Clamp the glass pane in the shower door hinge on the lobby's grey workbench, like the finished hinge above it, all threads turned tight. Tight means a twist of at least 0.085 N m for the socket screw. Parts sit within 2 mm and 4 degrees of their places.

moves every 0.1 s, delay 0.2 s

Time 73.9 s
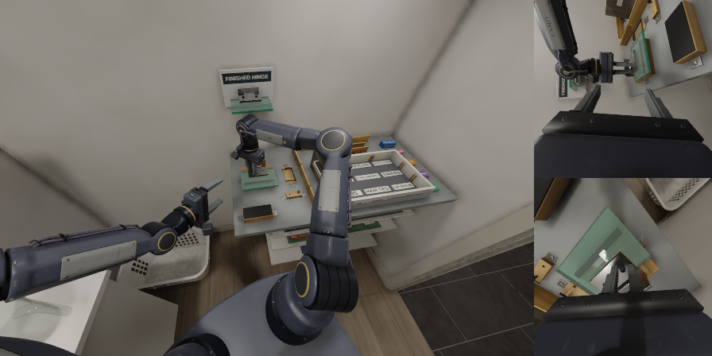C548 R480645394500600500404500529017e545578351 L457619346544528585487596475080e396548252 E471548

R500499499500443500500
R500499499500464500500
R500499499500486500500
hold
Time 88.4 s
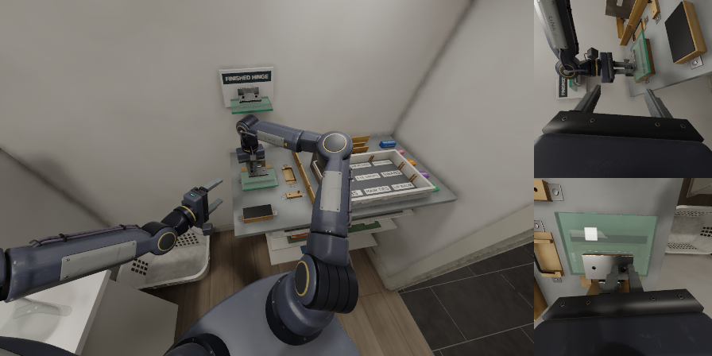C548 R480645394499600500412500452017e546581352 L457619346544528585487596475080e396548252 E471548

R500499498500498500500
hold
R500499499
R500499499500500500483
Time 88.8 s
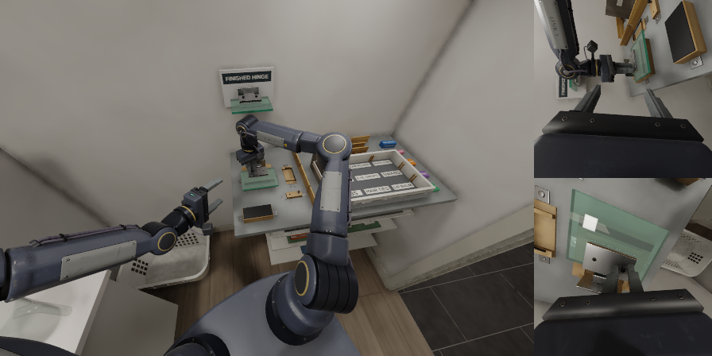C548 R480645394500600500419500442017e546581352 L457619346544528585487596475080e396548252 E471548

hold
R500499499
hold
hold
hold
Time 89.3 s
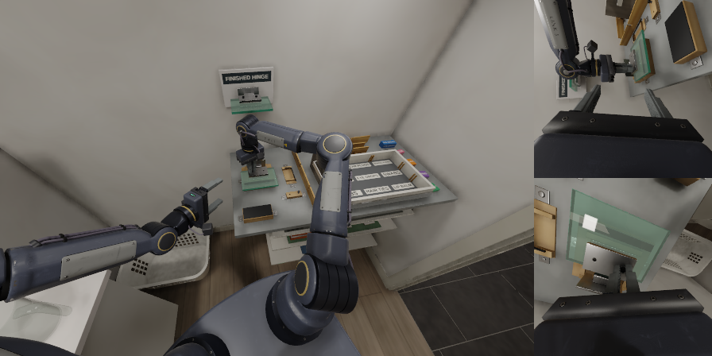C548 R480645394500600500419500442009e546582352 L457619346544528585487596475080e396548252 E471548

R500499499501504500500
R500499499500524500500
R500499499500546500500
R500499499500557500500
